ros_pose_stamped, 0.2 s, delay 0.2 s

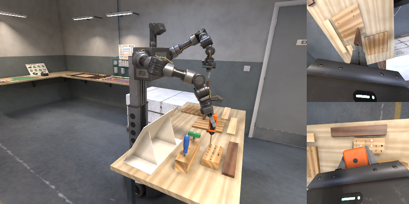R 676 -387 214, 43 8 -90, 18 -98 0, 42. L 522 109 413, 1 0 -100, -82 57 -1, 0. Base. Camera 792 -1372 636, -45 84 -30, 88 47 1
right_pose: {position: {x: 0.6763, y: -0.3871, z: 0.2143}, orientation: {x: -0.970, y: -0.090, z: -0.223, w: 0.020}}
right_gripper: {position: 0.0418}
left_pose: {position: {x: 0.5221, y: 0.1095, z: 0.4134}, orientation: {x: -0.463, y: 0.886, z: -0.004, w: 0.004}}
left_gripper: {position: 0.0000}
base: {forward: 0.0000, left: 0.0000, turn_left: 0.000}

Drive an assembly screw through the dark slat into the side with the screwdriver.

right_pose: {position: {x: 0.6765, y: -0.3878, z: 0.2300}, orientation: {x: -0.971, y: -0.089, z: -0.222, w: 0.021}}
right_gripper: {position: 0.0318}
left_pose: {position: {x: 0.5233, y: 0.1089, z: 0.4130}, orientation: {x: -0.463, y: 0.886, z: -0.004, w: 0.003}}
left_gripper: {position: 0.0050}
